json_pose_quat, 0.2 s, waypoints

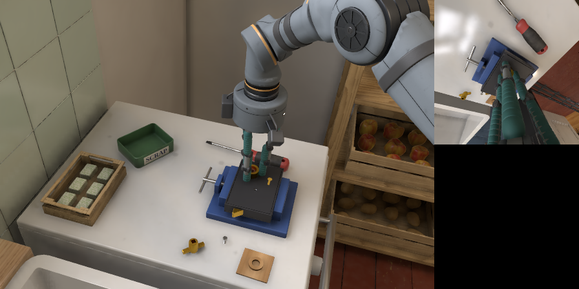R 487 -441 68, -1 0 -100, -26 -96 0, 28. Camera 395 221 714, 19 -73 -66, -96 -28 4
{"arm": {"position": [0.487, -0.441, 0.068], "rotation": [0.000, 0.991, -0.133, -0.005], "gripper": 0.028}}

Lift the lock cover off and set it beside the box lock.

{"arm": {"position": [0.488, -0.441, 0.078], "rotation": [0.000, 0.991, -0.133, -0.006], "gripper": 0.017}}
